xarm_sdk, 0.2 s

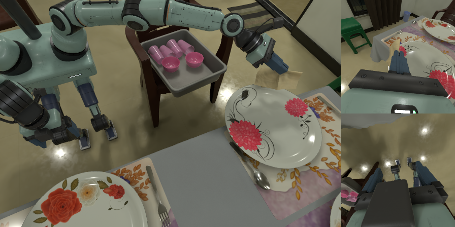R 362 34 754, 0 0 -100, 0 -100 0, 94. L 458 780 878, 67 61 -42, 65 -76 -6, 2. Camera 715 265 1333, -45 21 -87, 38 92 2
right.set_servo_cartesian([362.1, 34.0, 754.3, -179.9, 0.0, 0.0])
right.set_gripper_position(850)
left.set_servo_cartesian([458.5, 780.0, 878.4, -171.7, -64.7, 33.0])
left.set_gripper_position(17)

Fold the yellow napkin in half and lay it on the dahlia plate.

left.set_servo_cartesian([467.1, 777.7, 878.6, -171.1, -64.9, 31.4])
left.set_gripper_position(2)
